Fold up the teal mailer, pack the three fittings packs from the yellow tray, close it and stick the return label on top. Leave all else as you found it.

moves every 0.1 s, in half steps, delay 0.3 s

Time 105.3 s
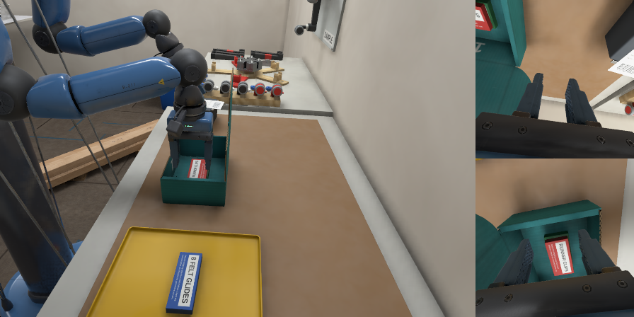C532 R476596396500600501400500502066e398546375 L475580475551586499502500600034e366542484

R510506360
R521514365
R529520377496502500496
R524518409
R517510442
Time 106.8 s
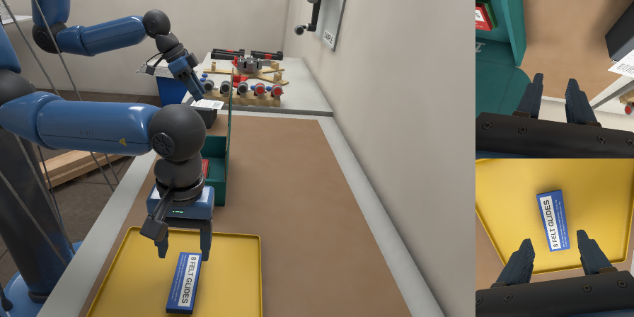C532 R482601340500600500400500504062e406545367 L475580475551586499502500600034e366542484

R500562502
R500560502500498500500
R500544502
R500526502
R500512500
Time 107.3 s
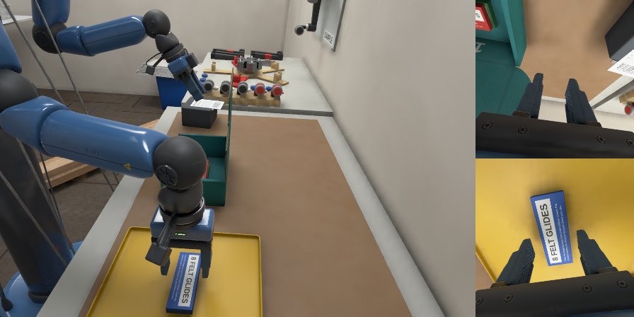C532 R482616341499600500400499503062e407544367 L475580475551586499502500600034e366542484

hold
hold
R500498500500500498496
hold
hold
hold
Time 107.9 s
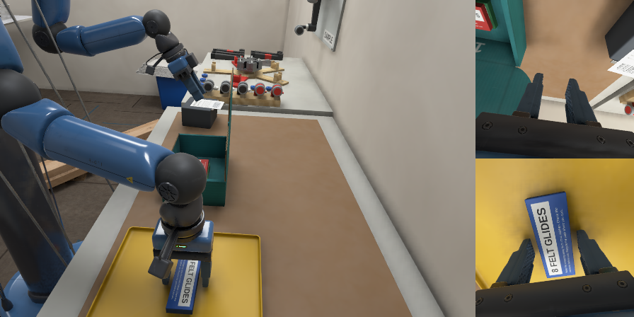C532 R482619341500600500400500503062e408544367 L475580475551586499502500600034e366542484

hold
R500500500500500502496
hold
R500500500500500500496
hold
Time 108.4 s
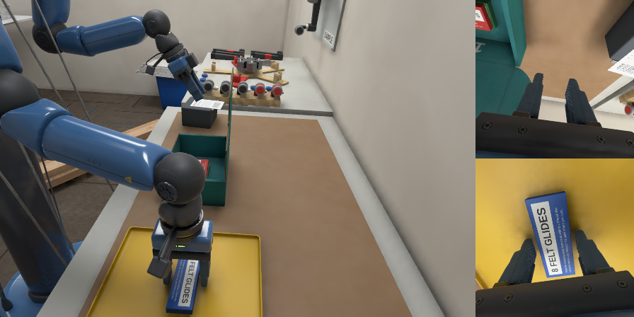C532 R482619341500600500400500503054e408544367 L475580475551586499502500600034e366542484

R500500500500500500496
hold
R500498500500500500496
hold
R500500500500500500496
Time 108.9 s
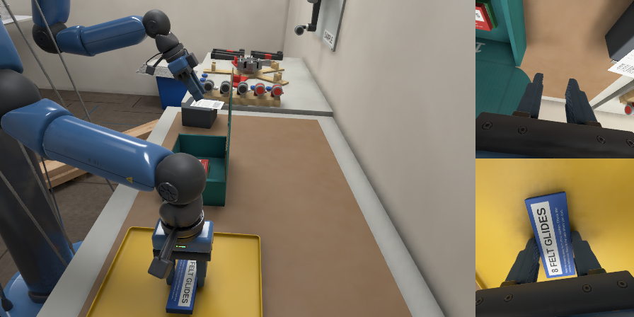C532 R482620341500600500400500503046e408544367 L475580475551586499502500600034e366542484

hold
R500500500500500500496
R500494500
R500474500
R498454500
R500444500
R500448502
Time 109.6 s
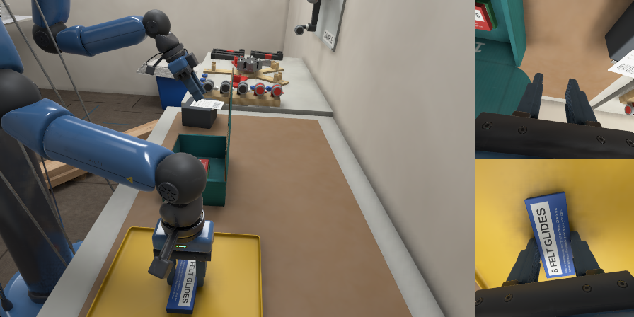C532 R482618341500600500400500503044e408544367 L475580475551586499502500600034e366542484

R498468502
R498490500
hold
hold
R498476510
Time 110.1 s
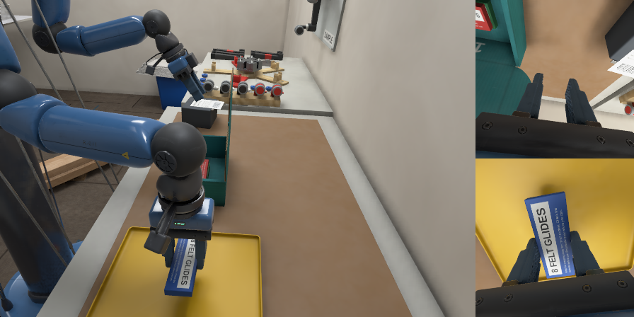C532 R481607341500600500400500503044e406545368 L475580475551586499502500600034e366542484

R493452524
R485448550
R478456575
R473474599502498500500
R477492617502498500500
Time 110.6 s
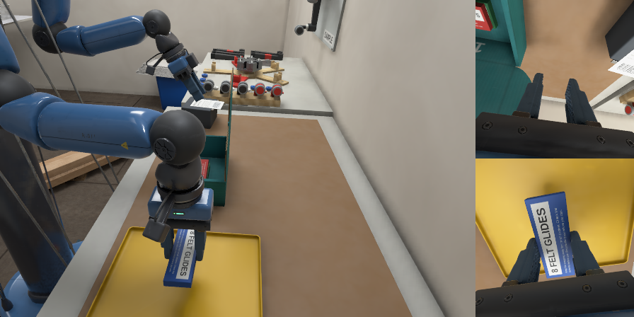C532 R480599347500600500400500503044e403545369 L475580475551586499502500600034e366542484

R489500626
R499502626
R505502632
R506500638
R506500638
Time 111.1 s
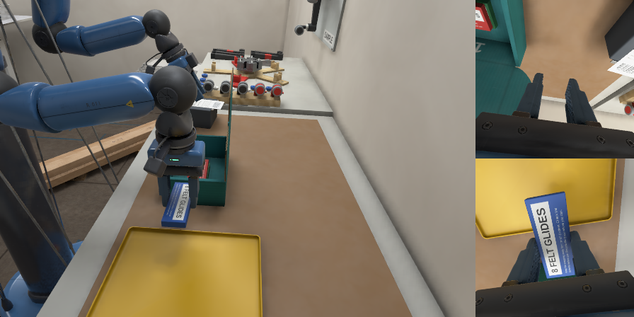C532 R476596378500600499400500502044e396546374 L475580475551586499502500600034e366542484

R506500638
R507502628
R507508610
R504526574
R503542538
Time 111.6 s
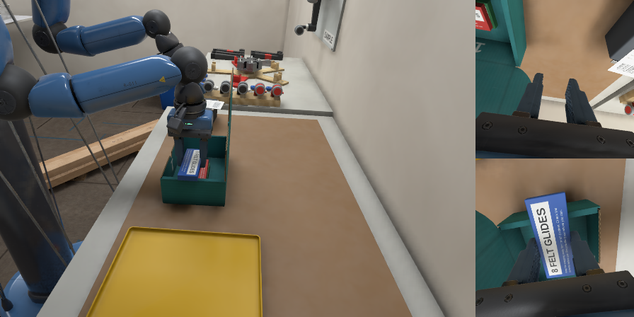C532 R477596415500600499400500502044e405545381 L475580475551586499502500600034e366542484

R502554514
R502556504
R500546500
R500528500500500500515
R500512500
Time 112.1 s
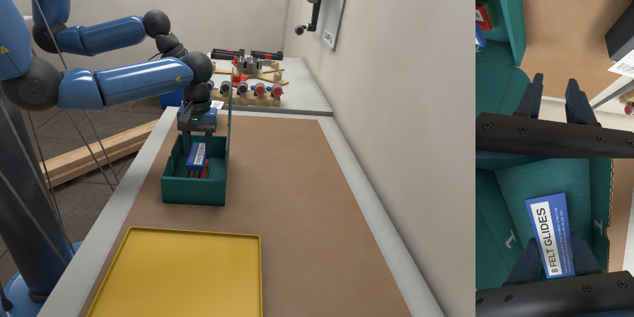C532 R478606425499600500400499502044e409543385 L475580475551586499502500600034e366542484

R500504500
hold
hold
hold
R500496500
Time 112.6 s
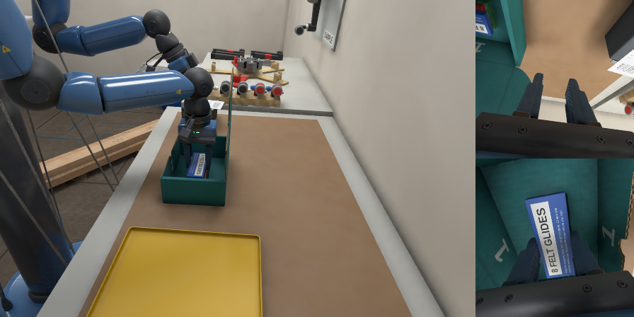C532 R478612425499600500400499502055e410543385 L475580475551586499502500600034e366542484

R500486500
R500474500
R500452500
R500438500
R500446500
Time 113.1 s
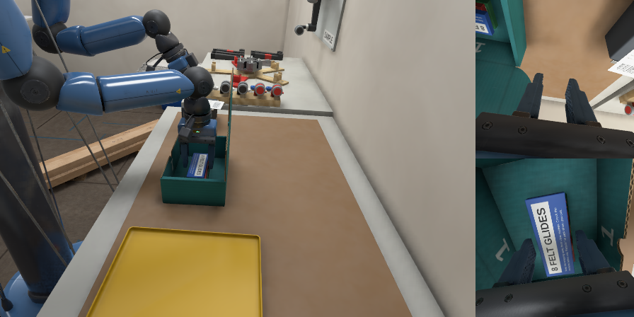C532 R478610425500600500400500502059e409543385 L475580475551586499502500600034e366542484

R498464500
R500482500
hold
hold
hold
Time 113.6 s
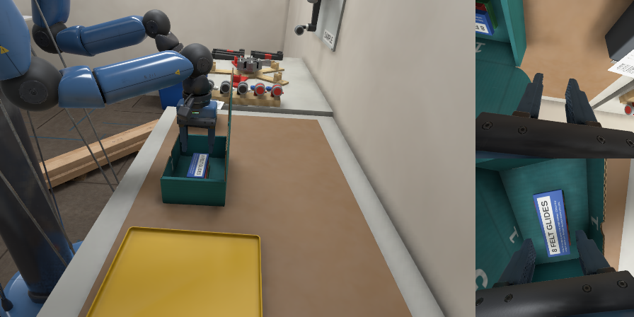C532 R478597425500600500400500502059e409543385 L475580475551586499502500600034e366542484

R500496486506500498471 L500500498500512504496
R503490466516500498500 L502502498500528508500
R506480436528500501500 L502504496500552510500
R506474412538500501500 L502504494498574512500
R507470398544500501500 L504504494494584510500
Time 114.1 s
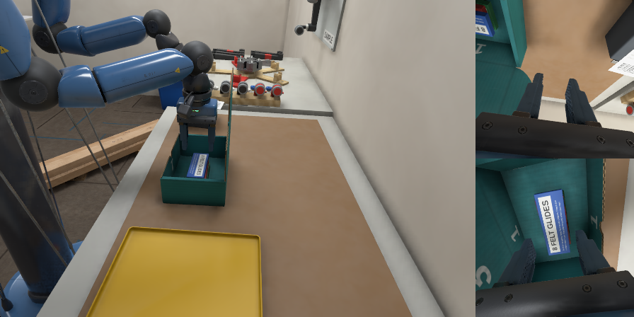C532 R478596422500600506400500502059e407544382 L475580475548587494512500599034e368543482

R509466396546502501500 L504502496492588504500
R511464394546502499500 L502502498486590498500
R511464396544500499500 L502502498482590494500
R520464406540500501500 L506500498478586489500
R534464423532500501500 L514496498476580485500
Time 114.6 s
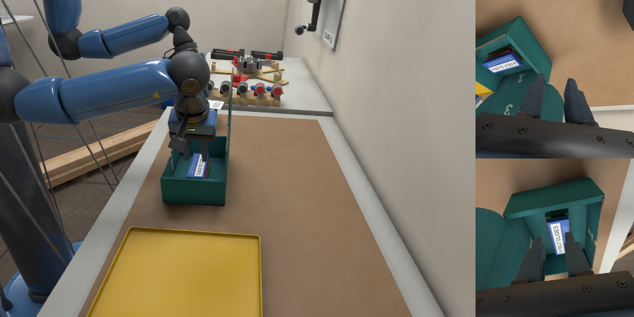C532 R480587395500589546400499502030e401546373 L475581474524587458578508562030e385546479

R555468449520500501500 L536490499478562485500
R567472476 L560486498484540490500
R558480493 L576484498492520494500
R542488505 L580484500
R521496523488500500500 L566486500
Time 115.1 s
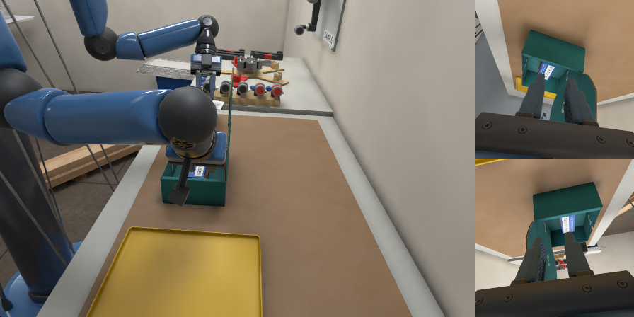C532 R490579378500574567400499502030e416542364 L481580473500576435600504503030e409545487

R505504540476500499500 L546488495502498500500
R499508554468500501500 L524496483510498500500
R499510558466500501500 L507504468520500499500
R499508544474500499500 L499510450530500499500
R501504524486500500500 L498512440534500499500
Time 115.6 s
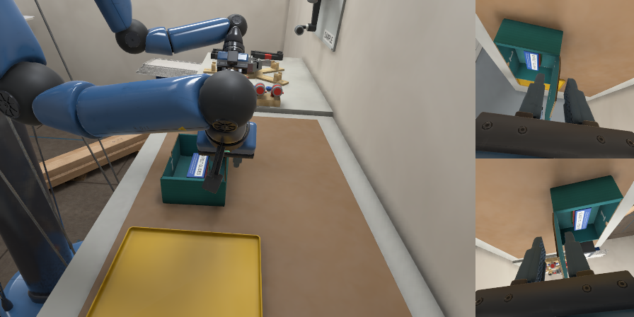C532 R498578383500582557400498502030e420541368 L499576472497575434600502498030e424540489

R502502510494500500500 L497508448528500499500
R500500502498500500470 L499504466520500499470
L500502486
hold
hold
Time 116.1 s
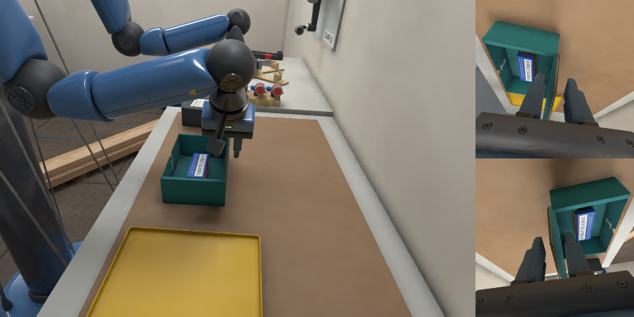C532 R498579392499591542400498502030e420541372 L499579459497590456600502498030e422541482

hold
hold
R500500498
hold
hold
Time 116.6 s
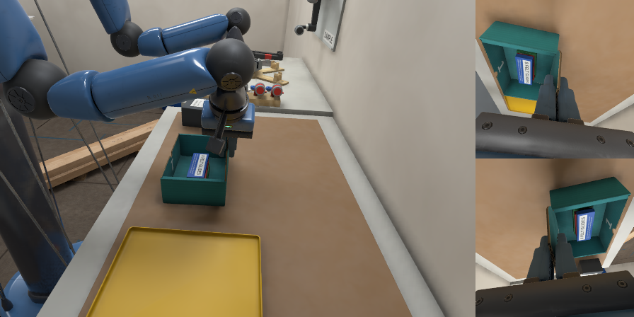C532 R498579392499591542400498502007e420541372 L499579459498591458600502498007e422541482

hold
R496500500500514500500 L496500498500488500500
R494500500500528500500 L492500498502472500500
R490500502500538500500 L488500498502462500500
R488500504500546500500 L488500496502454500500
R484500506498560500500 L486500494502440500500
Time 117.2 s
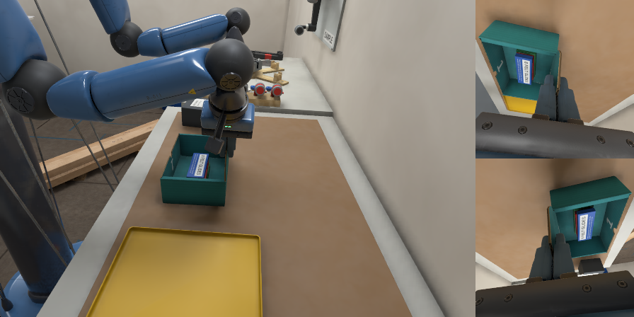C532 R497579392502591542400498509007e417542372 L499579459500591458600502505007e419542482

R482500510498574500500 L482500492502426502500
R482500514498582500500 L482500488502418502500
R482500516500584500500 L482500486502416500500
R484502518500580496500 L484502484500420496500
R488504518500576492500 L484502484500424492500
